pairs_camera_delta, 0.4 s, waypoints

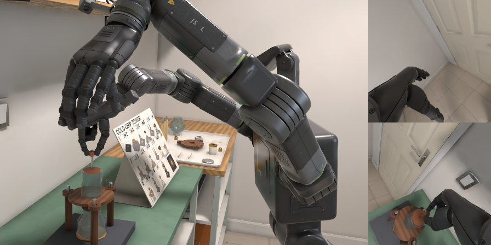R -248 76 1023, -10 97 23, -96 -4 -27, 2, tips 16 34 124, 16 59 126, 7 44 67, -10 41 59, -21 41 53. L -141 -16 593, -6 97 23, 43 -18 88, 96, tips 15 12 123, 21 -106 124, 4 -106 125, -13 -107 122, -28 -104 102. Base. Camera 597, 6 -97 -23

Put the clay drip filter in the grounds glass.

R: position x=-1 y=+10 z=+2 grip=-2 thumb thumb_x=+1 thumb_y=+7 thumb_z=-2 index index_x=+1 index_y=-7 index_z=-2 middle middle_x=+0 middle_y=+0 middle_z=+0 ring ring_x=+0 ring_y=+0 ring_z=+0 little little_x=+0 little_y=+0 little_z=+0 | L: position x=+0 y=+0 z=+0 | base forward=+0 left=+0 turn_left=+0.0
